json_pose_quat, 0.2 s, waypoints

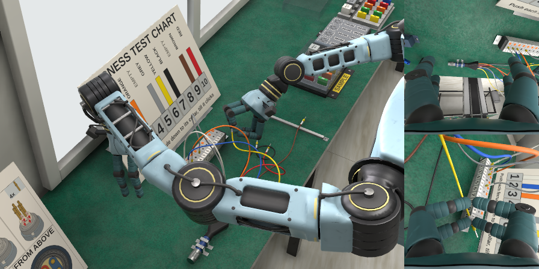R 494 -108 72, 32 71 -63, 68 28 67, 0, tips 19 -8 109, 19 9 109, -19 8 109, -19 -9 109. L 560 182 172, -31 -14 -94, 21 -97 8, 112, tips 19 66 131, 19 -66 131, -19 -66 131, -19 66 131. Base. Camera 16 854 1121, 36 -61 -70, -85 -52 1
{"right": {"position": [0.494, -0.108, 0.072], "rotation": [0.021, -0.416, -0.800, -0.432], "gripper": 0.000, "thumb": [0.019, -0.008, 0.109], "index": [0.019, 0.009, 0.109], "middle": [-0.019, 0.008, 0.109], "ring": [-0.019, -0.009, 0.109]}, "left": {"position": [0.560, 0.182, 0.172], "rotation": [0.057, 0.981, 0.097, -0.161], "gripper": 0.112, "thumb": [0.019, 0.066, 0.131], "index": [0.019, -0.066, 0.131], "middle": [-0.019, -0.066, 0.131], "ring": [-0.019, 0.066, 0.131]}, "base": [0.000, 0.000, 0.000]}

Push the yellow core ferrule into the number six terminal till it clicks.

{"right": {"position": [0.509, -0.099, 0.104], "rotation": [0.194, -0.497, -0.673, -0.512], "gripper": 0.003, "thumb": [0.019, -0.010, 0.109], "index": [0.019, 0.010, 0.110], "middle": [-0.019, 0.010, 0.109], "ring": [-0.019, -0.010, 0.109]}, "left": {"position": [0.560, 0.182, 0.173]}}
